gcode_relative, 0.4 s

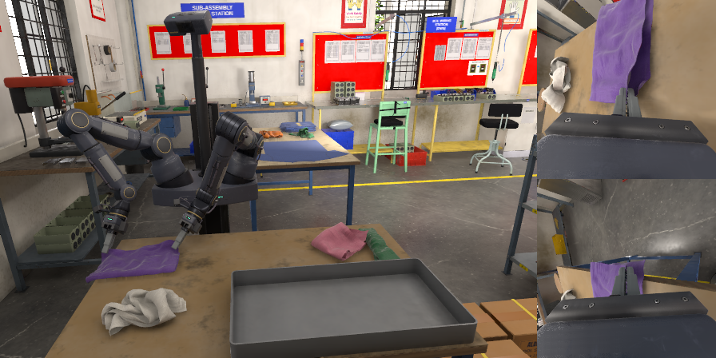R 398 -352 24, 59 -25 -76, -79 0 -62, 2. L 406 -97 27, 52 -53 -67, -79 0 -61, 2. Base. Camera 1581 164 665, -95 7 -32, 9 100 -3

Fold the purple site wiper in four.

T1 G91 G1 X-1.7 Y-0.3 Z0.4 A0.1 B0.1 C0.0 S11.8
T2 G91 G1 X-1.6 Y0.0 Z1.1 A0.0 B0.0 C0.0 S16.9
